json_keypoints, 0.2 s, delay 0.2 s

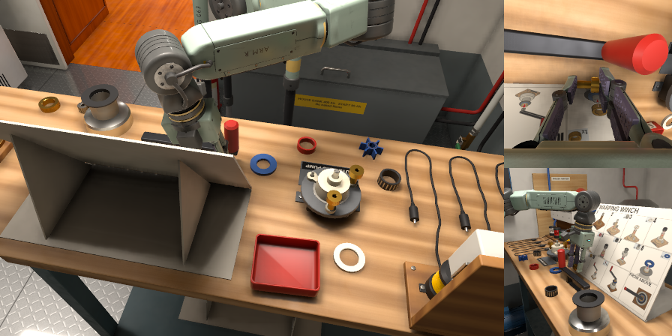R 638 35 47, -13 19 -97, -10 97 21, 33. Base. Camera 1083 185 587, -63 -10 -77, -18 98 2
{"arm": {"points": [653.0, 11.5, 163.4, 640.3, 8.7, 41.1, 635.1, 60.7, 52.2]}, "base": [0.0, 0.0, 0.000]}

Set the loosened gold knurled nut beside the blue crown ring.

{"arm": {"points": [661.2, 35.1, 203.9, 645.9, 47.2, 85.1, 642.1, 66.4, 89.2]}, "base": [0.0, 0.2, 0.000]}
